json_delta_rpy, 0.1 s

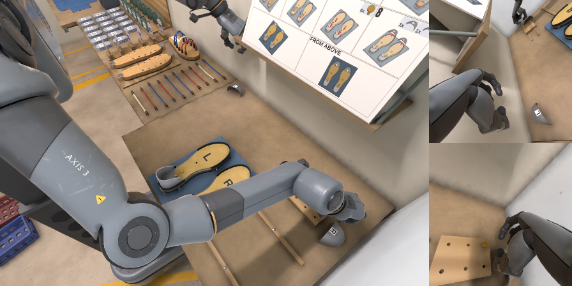R 558 -532 904, 0 1 -100, 89 -46 -1, 8, tips 17 29 107, 25 64 109, 6 44 75, -13 41 66. L 654 78 1056, 21 5 -98, -37 93 -3, 12, tips 17 -26 107, 26 -66 109, 6 -44 75, -13 -40 66. Base. Camera 199 -577 1529, 27 54 -79, 86 -51 -6

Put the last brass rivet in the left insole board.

{"right": {"grip": 0.08}}
